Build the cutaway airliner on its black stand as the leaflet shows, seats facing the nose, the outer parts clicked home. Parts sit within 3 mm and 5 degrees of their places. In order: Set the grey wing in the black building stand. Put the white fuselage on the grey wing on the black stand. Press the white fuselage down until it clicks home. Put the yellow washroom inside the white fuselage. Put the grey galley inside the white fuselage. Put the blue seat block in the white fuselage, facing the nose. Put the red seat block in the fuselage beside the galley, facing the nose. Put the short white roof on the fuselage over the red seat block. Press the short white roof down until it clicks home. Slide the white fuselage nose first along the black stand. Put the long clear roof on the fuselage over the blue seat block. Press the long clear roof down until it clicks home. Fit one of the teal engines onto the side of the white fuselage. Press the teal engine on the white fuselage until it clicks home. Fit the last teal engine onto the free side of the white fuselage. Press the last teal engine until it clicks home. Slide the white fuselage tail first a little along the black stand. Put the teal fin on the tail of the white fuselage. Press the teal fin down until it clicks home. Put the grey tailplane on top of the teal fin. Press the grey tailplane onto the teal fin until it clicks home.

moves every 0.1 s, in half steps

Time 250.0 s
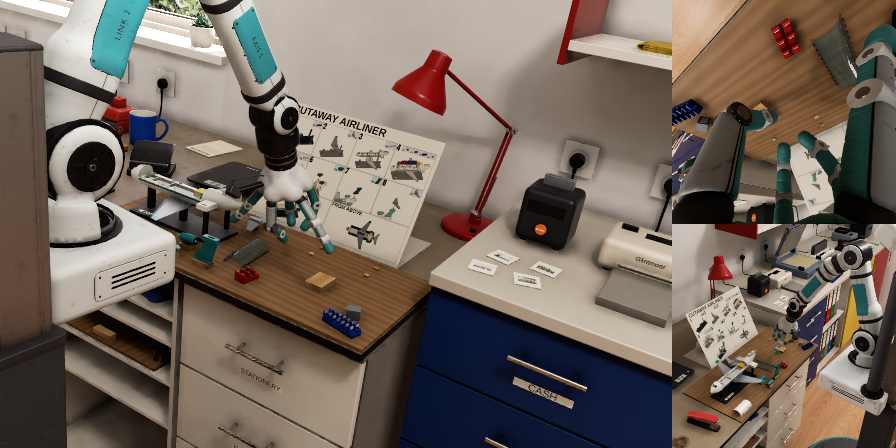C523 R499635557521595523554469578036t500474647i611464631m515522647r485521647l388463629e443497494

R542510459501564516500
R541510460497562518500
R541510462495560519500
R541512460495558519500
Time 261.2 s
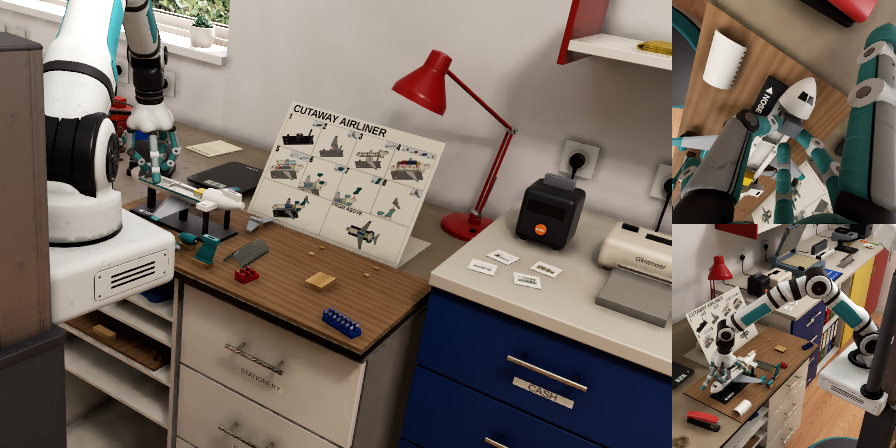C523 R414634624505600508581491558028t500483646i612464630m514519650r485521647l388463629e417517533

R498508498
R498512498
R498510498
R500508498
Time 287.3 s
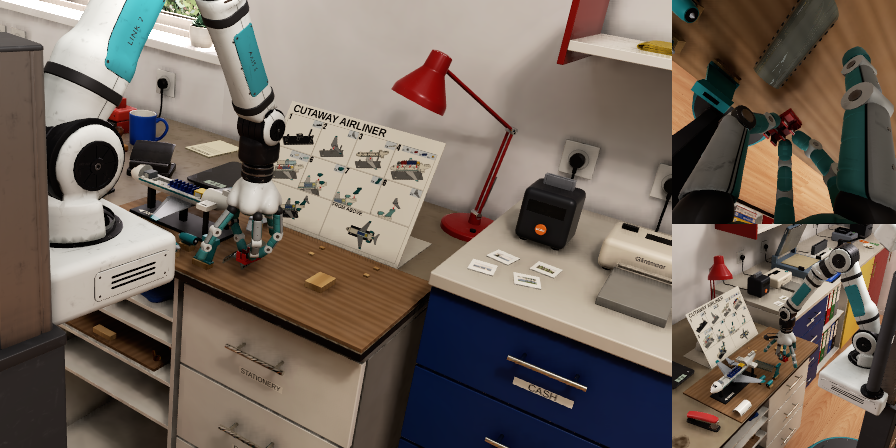C523 R479647554500600500577500436023t500479646i595469643m510516646r490516645l405469642e446502505

hold
Ri498501501m500490496r499491497l503501502
Ri498501501m501490496l504501502
R500486498500498500500
R498468500500494500500i498500501r499490497l501500500
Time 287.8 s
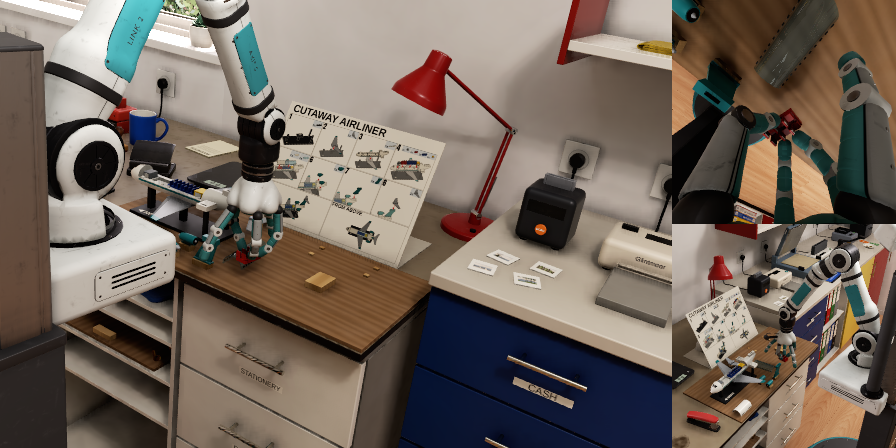C523 R479646554500600500577500436023t500479646i592470644m511516646r490516645l410471645e445501504

R491448507503486496500m501489496l501500500
R481434517507476495500
R470434531514466492500
R460444544520462487500
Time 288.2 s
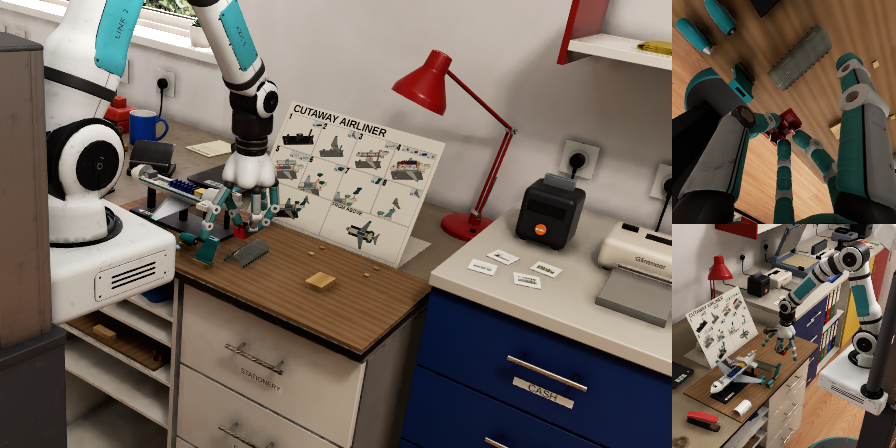C523 R475633559504600506587500451024t500479646i591470645m511515646r489516646l411471645e437496496

R453458551523460484500
R451472550523458484500
R450482556521456485500
R444486563517450487500m501490496r499490496
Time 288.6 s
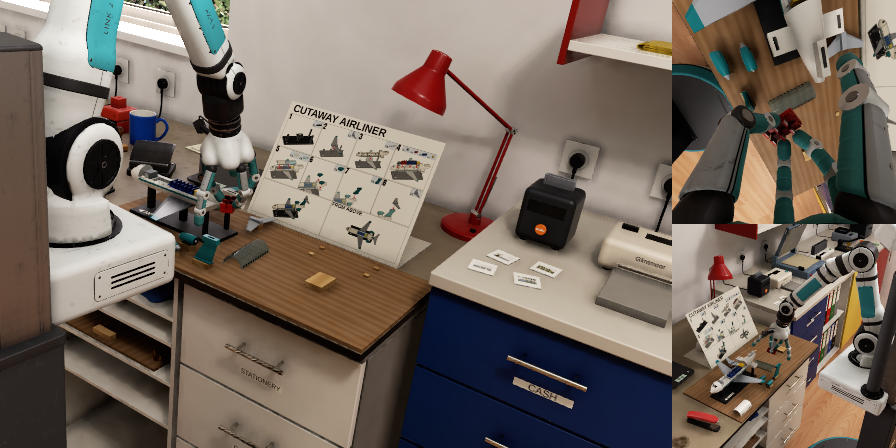C523 R465626571511596525598494480024t500479646i591470645m511515646r489516646l411471645e430493490

R437490572509444485500
R432494576502440486500
R432498577500438488500
R434500578498438489500
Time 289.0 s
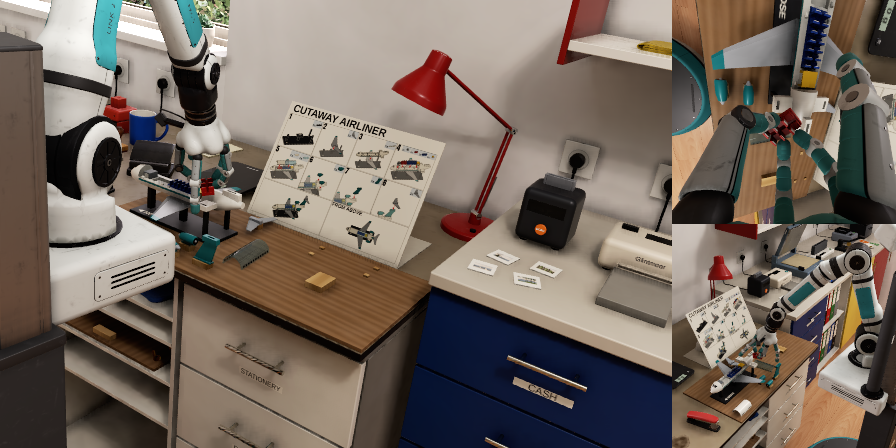C523 R450625588509594532596483524024t500479646i591470645m512515646r488515646l411471645e428495497

R436502574492444490500
R444502565481452495500
R451504561474458498500
R454504557471462501500
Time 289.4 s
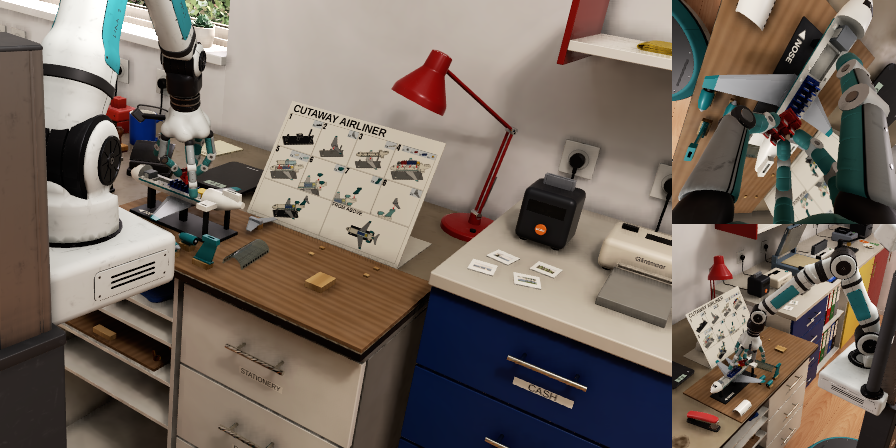C523 R437626603503598521579485560024t500479646i591470645m512515646r488515646l411471645e426501511

R452508557471464501500
R449512562471462501500
R449516560478466500500
R457520551487474502500r498490496
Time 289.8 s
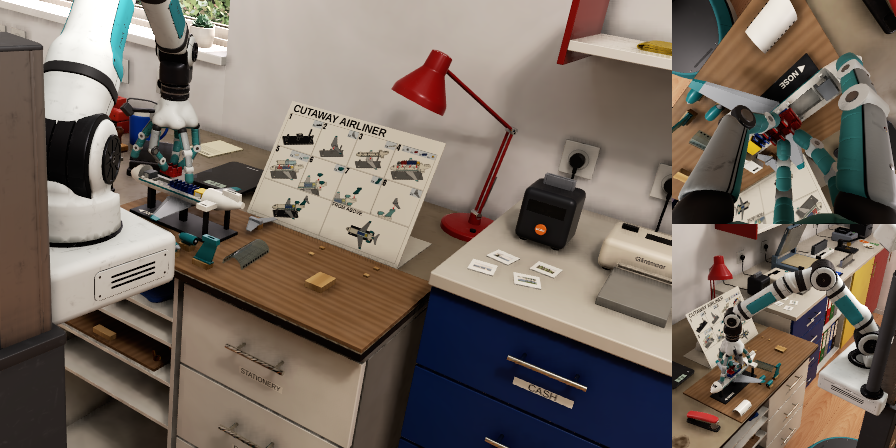C523 R426630616500600500559500581024t500479646i591470645m512515646r488515646l411471645e424513529

R470520535496482501500
R483520517
R493514507
R498506500
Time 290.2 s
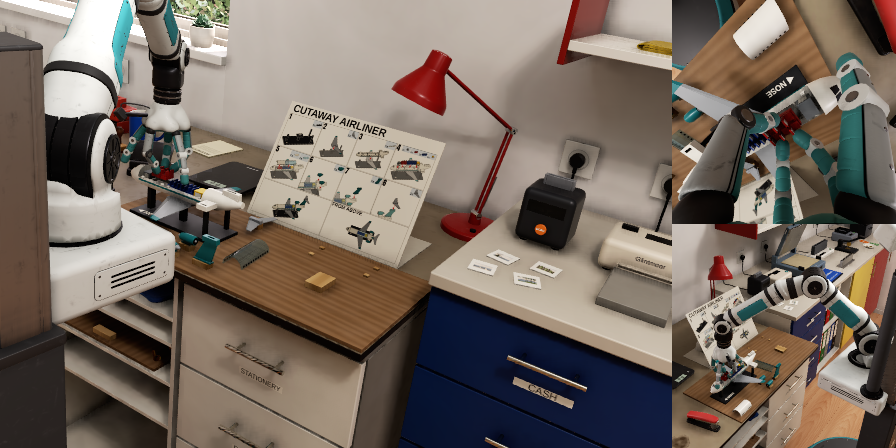C523 R421634622499600498552502585025t500479646i591470645m512515646r487515646l411471645e422519535

R500500498502500500500
hold
R500496498
Rt500515492r501491496
hold
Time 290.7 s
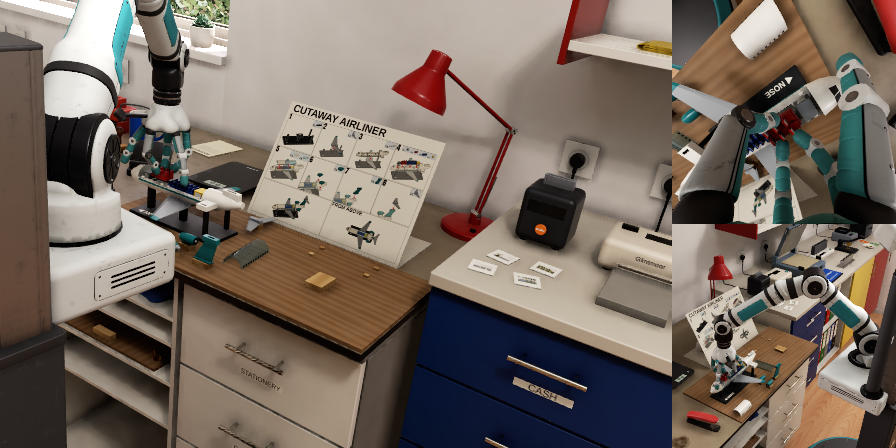C523 R421634622499600499552502585025t500479646i591470645m512515646r487515646l411471645e422519535

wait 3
R500500498
R500502500498500500500
R500506500
R500510498
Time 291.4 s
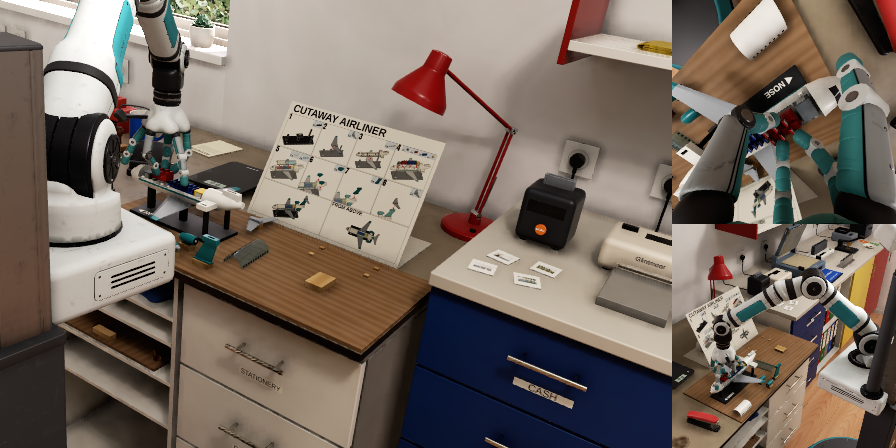C523 R421635622499600498552502585025t500479646i591470645m512515646r487515646l411471645e422520536

R501510496
R500510498
R500508498
R500506498
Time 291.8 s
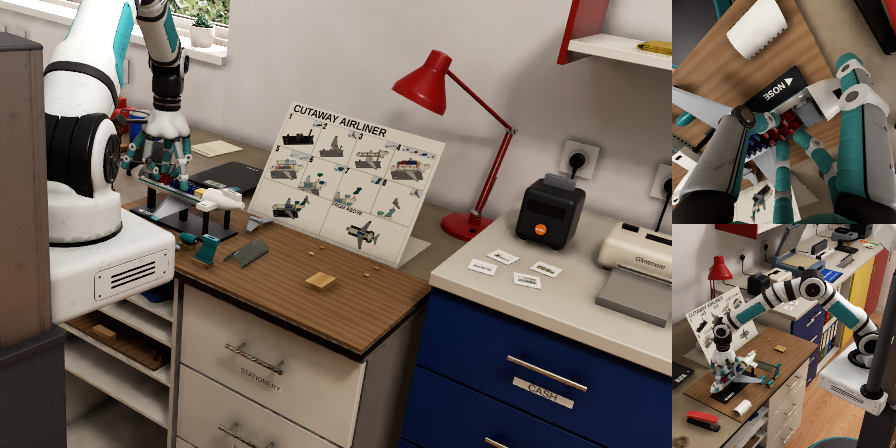C523 R421638622499600498552503585025t500479646i591470645m512515646r487515646l411471645e422522537

hold
Rm501491497r502492496
hold
hold
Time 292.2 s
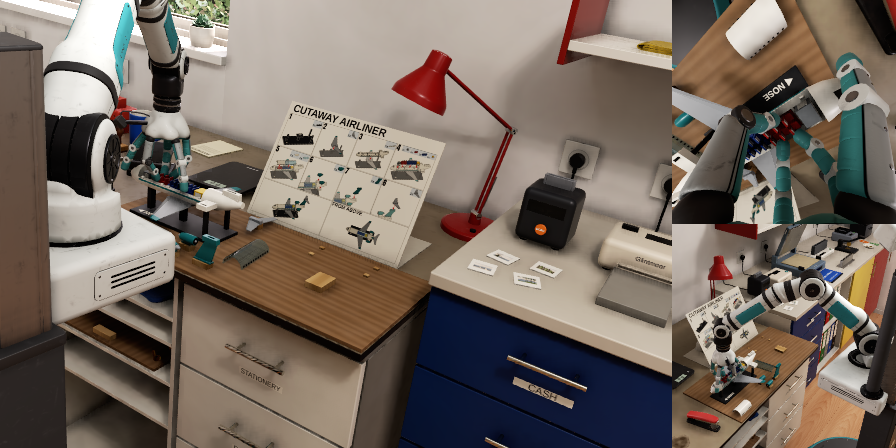C523 R421638622499600498552502585025t500479646i591470645m513515646r488516646l411471645e422522537

Rt500508496m500495498r500495498
Rt500499500m499500500r499499500
Rm500501500r499500500
hold
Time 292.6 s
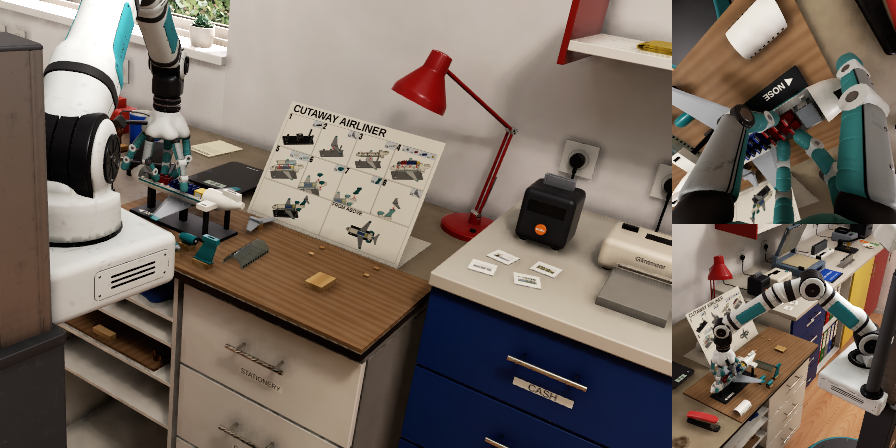C523 R421638622499600498552502585027t500477647i591470645m512516646r488516646l411471645e422522537

Rt500500499m501501500r498501500
Rt500499500m502501500r498501500
Rt500496499m504504499r496504500
Rm503503500r496505501
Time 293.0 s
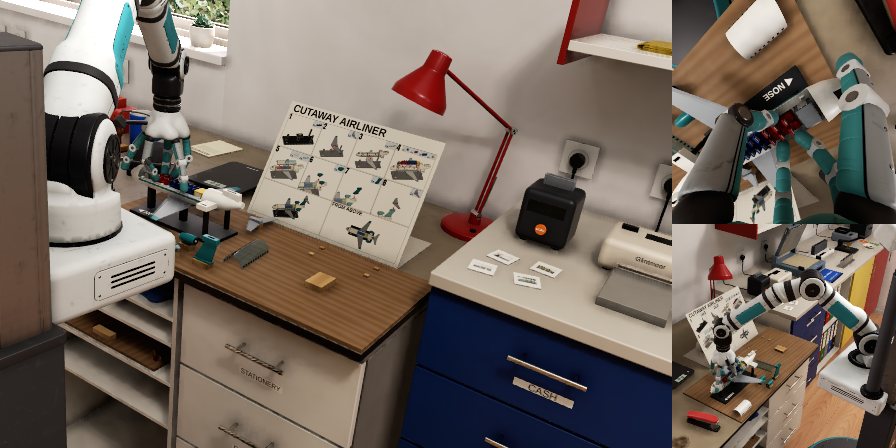C523 R421638622499600498552502585030t500475646i591470645m514517646r486517645l411471645e422522537

Rr496505501
Rt500500501r496505501
R501496496
R501490496t500501500r497504501
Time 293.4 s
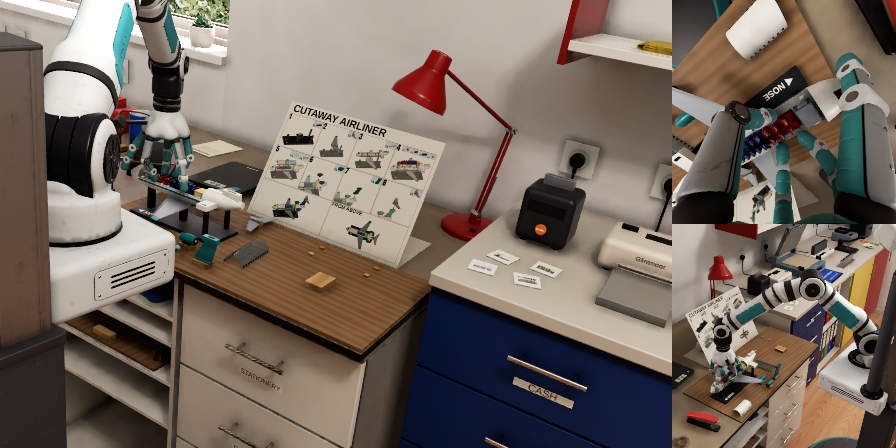C523 R421638622499600498552502585037t500473647i591470645m516520646r483521645l411471645e422522537

R500480498i501500499r499501501l498500499
R500470498i511496493m500502500r501500501l488496493
R490470488502500500500t500499500i516495490l484495491
R472480473504500501500i517495488l484495490
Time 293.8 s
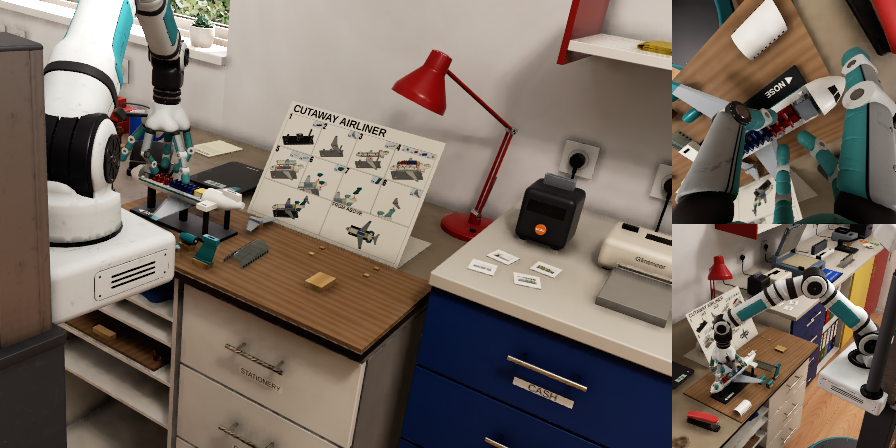C523 R420633622499600498552502585038t500473646i599467640m516521646r483522647l402468640e421519535

R453490455510500500500i512497491r501500500l487496490
R437500440516500501500l491497493
R428512433514500500500i505498495m500501500
R428528433504502501500i504498496
